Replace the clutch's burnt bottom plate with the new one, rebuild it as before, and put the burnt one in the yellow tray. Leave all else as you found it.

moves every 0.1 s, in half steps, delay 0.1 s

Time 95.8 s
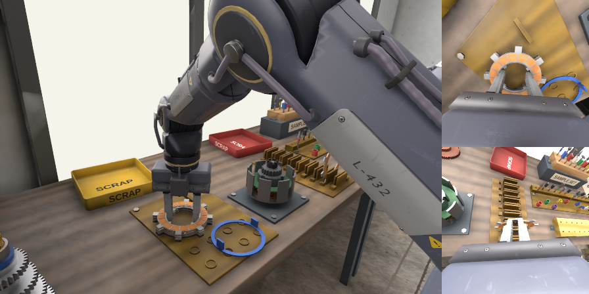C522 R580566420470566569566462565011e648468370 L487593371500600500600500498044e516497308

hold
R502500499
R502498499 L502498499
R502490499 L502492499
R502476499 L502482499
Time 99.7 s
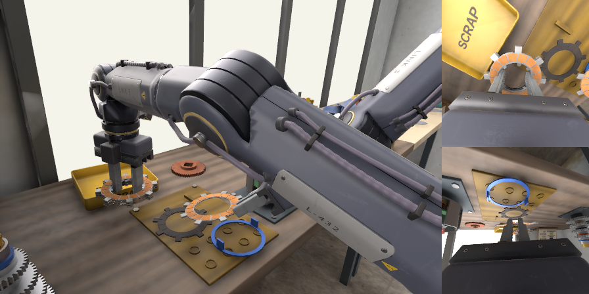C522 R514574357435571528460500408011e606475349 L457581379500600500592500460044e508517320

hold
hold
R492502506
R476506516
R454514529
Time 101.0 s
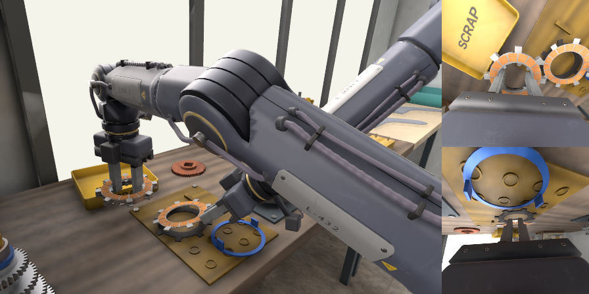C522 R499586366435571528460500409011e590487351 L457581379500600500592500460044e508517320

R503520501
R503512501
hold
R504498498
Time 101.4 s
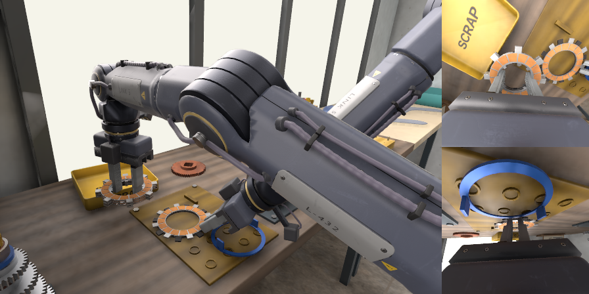C522 R499591366435571528460500409011e588489350 L457581379500600500592500460044e508517320

hold
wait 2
R503498501500500500510
R503498501500500500508
hold
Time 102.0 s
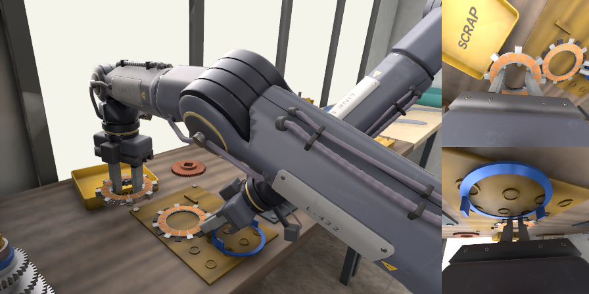C522 R499591366435571528460500409011e588489350 L457581379500600500592500460044e508517320

hold
hold
hold
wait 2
R508492498
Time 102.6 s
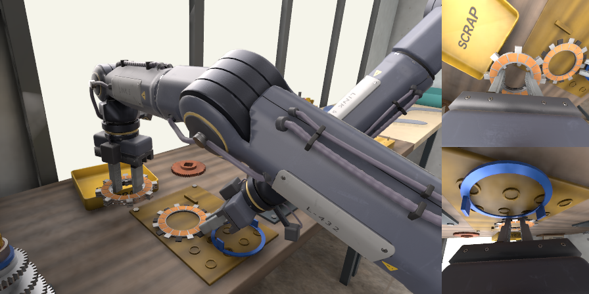C522 R499590366435571528460500409019e588489349 L457581379500600500592500460044e508517320

R515484495
R528470493498506501500
R534460497494516501540
R534458506487530500540 L512496497
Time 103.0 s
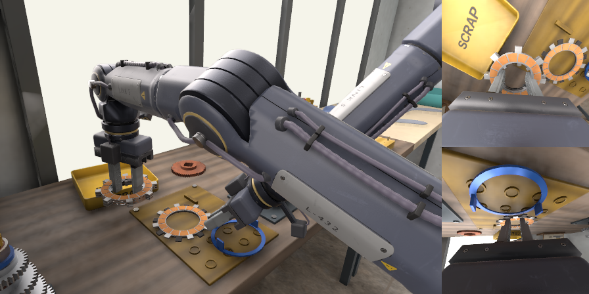C522 R503587365436571529457499410019e591486349 L457581379500600500592500460044e508517320

R528460518479544501540 L524498495
R530458530471564500540 L544502490
R536452538465580501540 L561504484
R541446540458592500540 L575506480e510444455
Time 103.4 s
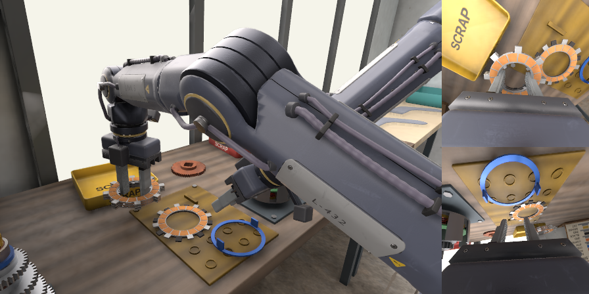C522 R508578369448576538428486432043e597481352 L462582377500600500592500460044e509512316

R544442541456598501538 L579506480
R543442539456598501500 L577508481
R540444538454600502500 L575510482
R537454540454598502500 L564518485
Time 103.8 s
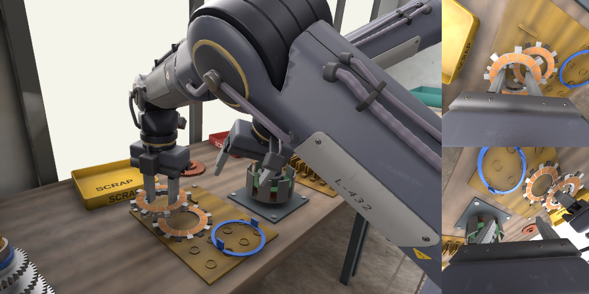C522 R517566378475588540404473499088e601479359 L478584373500600500592500460044e512501308

R531466541456596501500 L549524488
R522482542458596500500 L534524493
R517494541458592500500 L521518497
R511500537464580499500 L510508498
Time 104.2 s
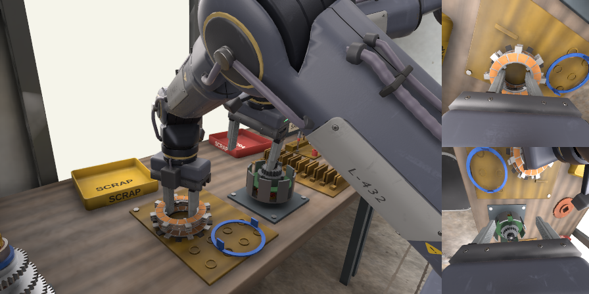C522 R522561386496598519428484567088e600481366 L486589371500600500592500460044e514497306

R507500530471562500500
R507500519480542501500 L502496499
R506498513489526501500
R503498505496514500500
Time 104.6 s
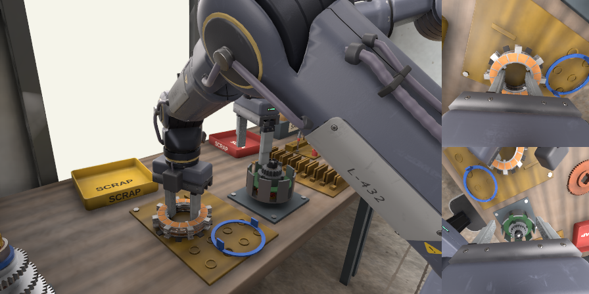C522 R523561392500600501460499592088e598485373 L487591371500600500592500460044e514497306

R501498502498504501500
hold
hold
hold
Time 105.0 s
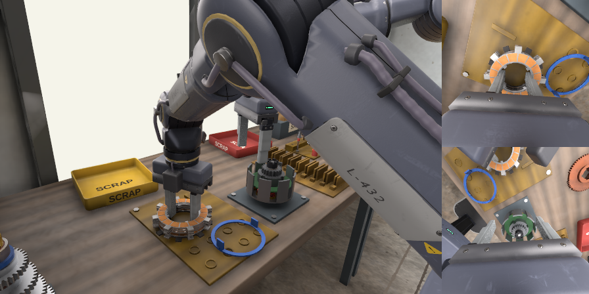C522 R523561392500600500464500593088e598486374 L487591371500600500592500460044e514497306

hold
hold
R503500496
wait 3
R503498501 L502498499
L502500499
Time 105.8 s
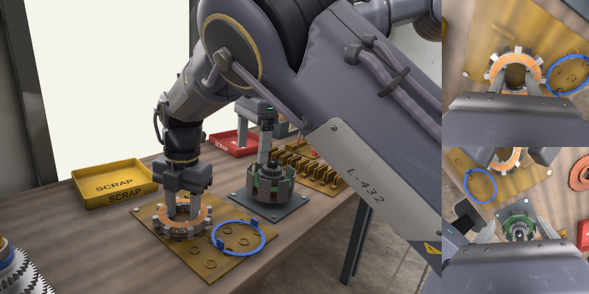C522 R523561392500600500463500593088e598486374 L487591371500600500592500460044e514497306

L502502499
L502502499
hold
L502498499
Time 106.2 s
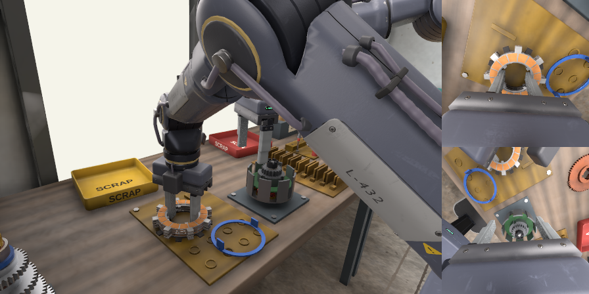C522 R523561392500600500463500593088e598486374 L487592371500600500592500460044e514498306

hold
hold
L502498499500500500490
L502498499500500500490
L502496499500500500490
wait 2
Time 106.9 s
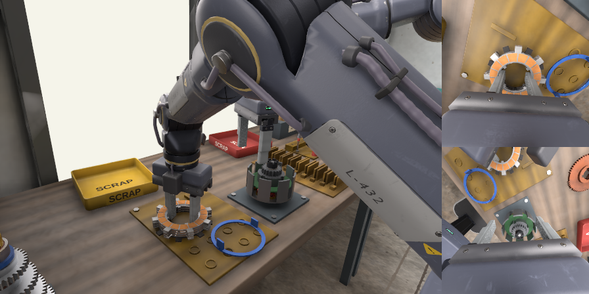C522 R523561392500600500463500593088e598486374 L487592371500600500592500460035e514498306

L504500500500500500496
hold
hold
L502498499
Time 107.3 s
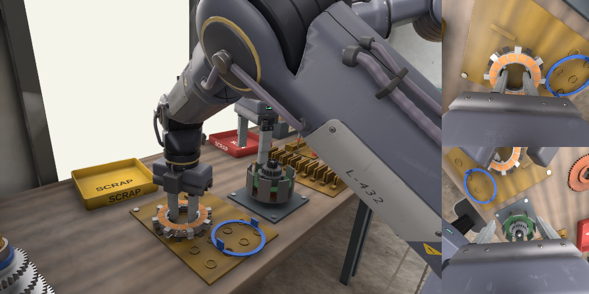C522 R523561392500600500463500593088e598486374 L487592371500600500592500460030e514498306

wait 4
L502488499
L502474499
L502452499
L500440500501504502540
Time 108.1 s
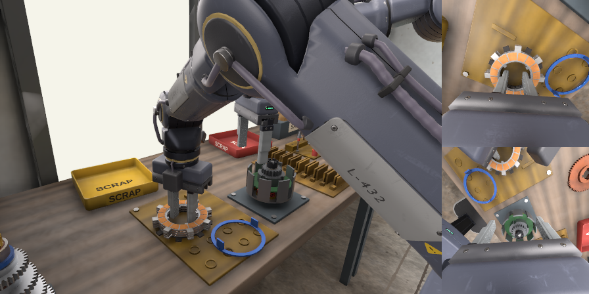C522 R523561392500600500463500593088e598486374 L487590371500600500592500460030e514497306

L495444498501510502540
R501500497 L488458494500520500540
R492506493 L477476489499532498540
R479516483 L468488484500546500534
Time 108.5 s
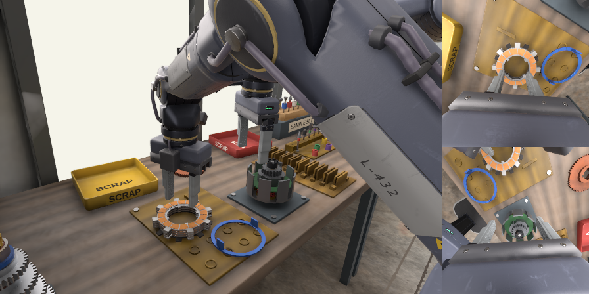C522 R523561392500600500463500593088e598486374 L486579371500600501589501453054e516494303

R459532469 L458492482498562501500
R441548455 L452492479498570501500
R433554448 L456494481500566500500
R434554450 L462494485501554502500
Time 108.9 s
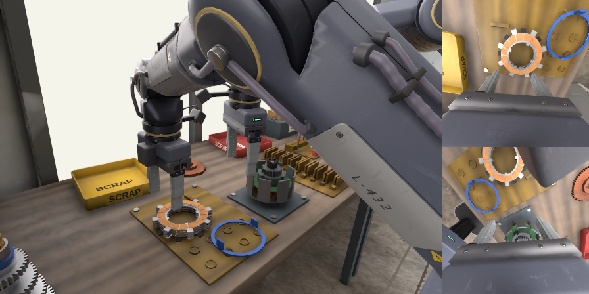C522 R515567386500600500463500593088e590491372 L477577368500600500563500423072e512497301

R451540461 L475496490501538502500
R470526474 L486496493500524500500
R488510488 L496496497500512500500
hold
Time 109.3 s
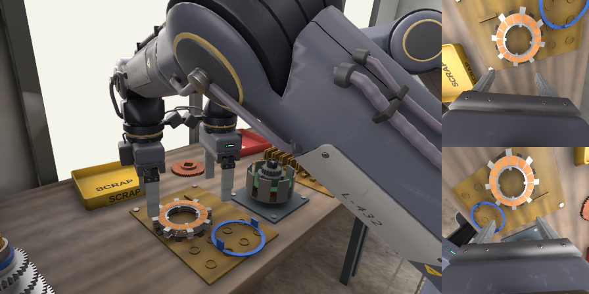C522 R504576378500600500463500593088e580501368 L471577365500600500538500407088e510499299

hold
L502498499
L502498499
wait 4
R502510499500500500460 L503510501500500500460
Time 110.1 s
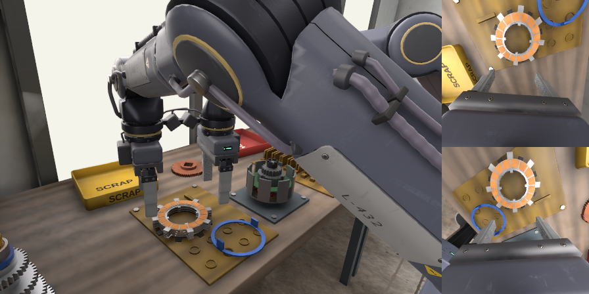C522 R503577378500600500463500593088e580502367 L471576365500600500536500407088e509499299

R502524499500500500460 L503524501500500500460
R503542501500500500460 L502544499500500500460
R503552501 L502554499500500500460
R503548501 L502548499500500500460
